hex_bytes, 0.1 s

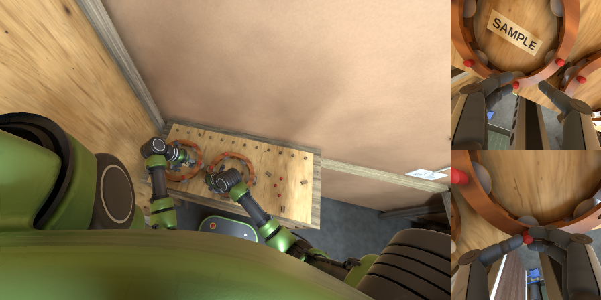R -49 881 227, 0 100 0, 91 0 -41, 5, tips 0 -12 129, 12 12 131, -12 9 131. L -203 824 315, 0 100 0, 98 0 17, 40, tips 0 29 145, 12 -28 146, -12 -28 146. Base. Camera 941, 0 90 44, 100 0 0

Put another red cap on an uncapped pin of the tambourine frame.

800800800800800800F6C8007E480A80081A80780080F800800800800800800800ADC800800800800800800800800800800800800
